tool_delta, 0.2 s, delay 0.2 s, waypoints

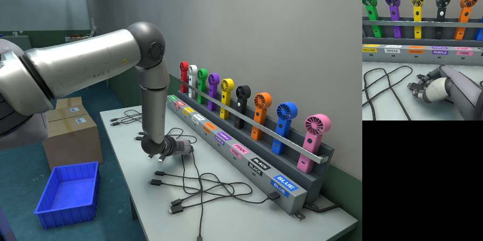R 2 453 707, -8 68 73, 99 0 11, 5, tips 13 28 105, 13 54 106, 5 37 61, -8 33 55. Base. Camera 1269, 0 43 90, 100 -1 0

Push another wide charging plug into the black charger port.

R506500493499500501495t500507498i500493498m500500497r500500497 B499500500
